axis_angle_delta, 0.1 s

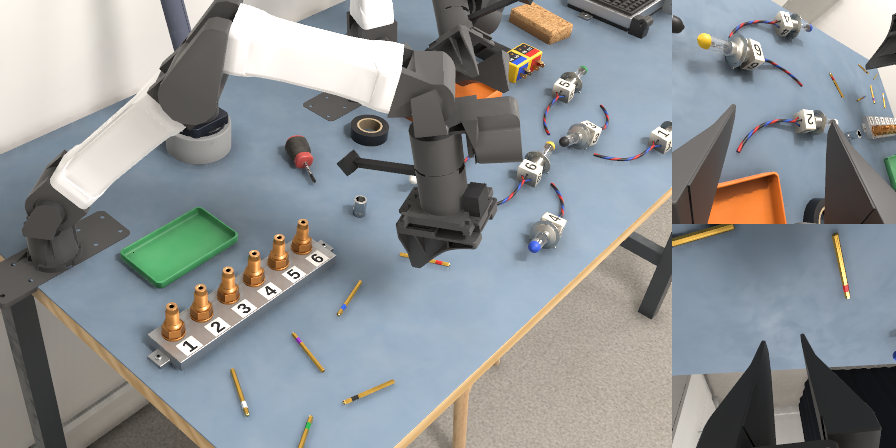R 436 -10 75, 22 14 -97, -28 96 7, 27. L 279 358 106, 71 -56 -42, -31 -79 53, 75. Camera 871 -718 819, -48 59 -65, 74 67 7

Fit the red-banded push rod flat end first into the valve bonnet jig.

right position: -1.0 3.6 -0.9; rotation: -0.34 -0.36 0.87 9.1
